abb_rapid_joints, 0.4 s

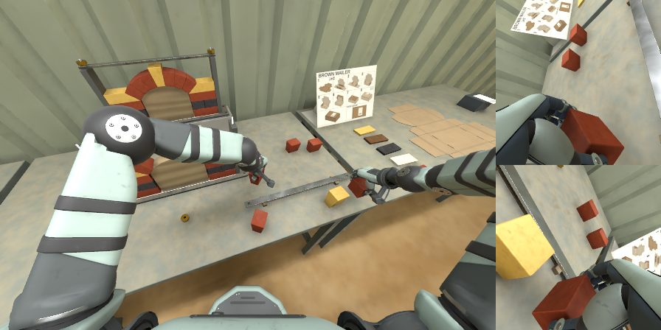R joints 145 28 -28 108 -21 1 -58, 494 -429 83, 6 -20 -98, 95 33 0, 52, tips 14 7 105, 17 72 105, 3 72 105, -11 72 102. L joints 122 0 52 94 41 8 -27, 542 -42 100, 8 13 -99, -87 50 0, 52, tips 14 -8 105, 18 -73 106, 3 -73 105, -11 -72 102. Torso joints 724. Base. Head 0 48. Camera 134 -4 606, 67 0 -74, 0 -100 0
T_ROB_R: MoveAbsJ [144.9,28.2,-28.2,107.7,-21.2,1.3,-57.8], vmax, fine, tool0;
T_ROB_R: g_MoveTo 52.1;
T_ROB_R: Set_thumb [14.4,7.5,104.8];
T_ROB_R: Set_index [17.0,72.3,105.3];
T_ROB_R: Set_middle [3.0,72.1,105.2];
T_ROB_R: Set_ring [-10.6,71.8,102.3];
T_ROB_L: MoveAbsJ [122.2,-0.4,52.4,94.0,41.2,7.7,-27.1], vmax, fine, tool0;
T_ROB_L: g_MoveTo 52.3;
T_ROB_L: Set_thumb [14.2,-8.2,104.7];
T_ROB_L: Set_index [17.5,-73.3,105.7];
T_ROB_L: Set_middle [3.4,-72.9,105.3];
T_ROB_L: Set_ring [-10.5,-72.5,102.0];
Set_torso [724.1];
Set_base [0.0,0.0,0.0];
Set_head [-0.1,47.9];

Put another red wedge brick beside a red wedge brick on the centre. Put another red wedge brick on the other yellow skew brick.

T_ROB_R: MoveAbsJ [150.6,23.9,-25.6,107.8,-18.7,-6.3,-48.2], vmax, fine, tool0;
T_ROB_R: g_MoveTo 37.3;
T_ROB_R: Set_thumb [12.0,27.8,101.8];
T_ROB_R: Set_index [17.0,59.8,104.3];
T_ROB_R: Set_middle [3.9,64.7,104.3];
T_ROB_R: Set_ring [-9.9,68.3,102.3];
T_ROB_L: MoveAbsJ [131.3,16.7,55.0,105.8,45.4,2.7,-19.8], vmax, fine, tool0;
T_ROB_L: g_MoveTo 37.5;
T_ROB_L: Set_thumb [12.2,-29.7,101.2];
T_ROB_L: Set_index [17.5,-61.8,105.2];
T_ROB_L: Set_middle [3.3,-65.1,104.3];
T_ROB_L: Set_ring [-10.5,-68.6,101.5];
Set_base [-0.1,0.1,0.0];
